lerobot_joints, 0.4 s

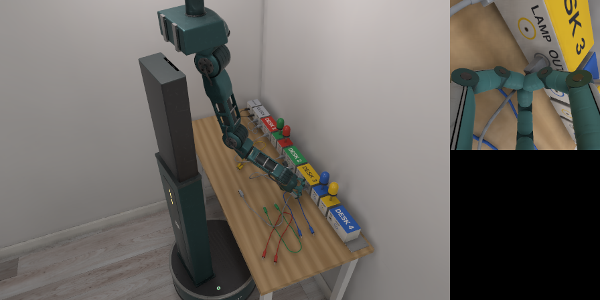R joints 56 8 56 35 -78 -11, 389 -228 39, 66 -17 -73, 20 -90 39, 0, tips 0 -8 138, 4 2 136, -7 4 137. Torso joints 839. Base. Camera -446 -1002 1287, 36 65 -67, 86 -52 -4
{"j1.pos": 56.1, "j2.pos": 8.2, "j3.pos": 56.0, "j4.pos": 35.2, "j5.pos": -77.8, "j6.pos": -11.1, "grip.pos": 0, "thumb_x.pos": 0.0, "thumb_y.pos": -8.4, "thumb_z.pos": 137.8, "index_x.pos": 4.0, "index_y.pos": 2.3, "index_z.pos": 136.4, "middle_x.pos": -6.9, "middle_y.pos": 4.0, "middle_z.pos": 136.6, "t1.pos": 838.5, "forward.pos": 0.0, "left.pos": 0.0, "turn_left.pos": 0.0}

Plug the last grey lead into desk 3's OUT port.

{"j1.pos": 56.4, "j2.pos": 7.9, "j3.pos": 55.9, "j4.pos": 35.1, "j5.pos": -77.8, "j6.pos": -11.3, "grip.pos": 15, "thumb_x.pos": 0.0, "thumb_y.pos": 13.2, "thumb_z.pos": 118.3, "index_x.pos": -19.5, "index_y.pos": -11.2, "index_z.pos": 109.5, "middle_x.pos": 17.6, "middle_y.pos": -10.5, "middle_z.pos": 109.6, "t1.pos": 838.5, "forward.pos": 0.0, "left.pos": 0.0, "turn_left.pos": 0.0}
